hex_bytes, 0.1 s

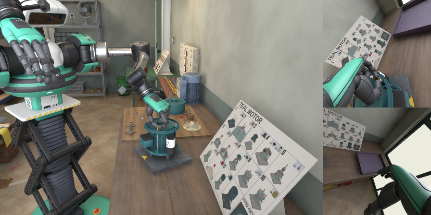R -311 115 552, 0 100 0, 80 0 -60, 96, tips 15 -12 123, 21 106 124, 4 106 125, -13 107 122, -28 104 102. L -10 375 770, 8 100 -2, -79 7 61, 0, tips 18 -35 106, 19 -56 108, 7 -45 63, -10 -43 56, -22 -41 51. Base. Camera 539, 0 35 94, 100 0 0

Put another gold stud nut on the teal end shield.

8008008008008008000008008008008008008008008008008008008008008008007FD80080A800800800FFF800800800800800800800800800800800800800800800800800800
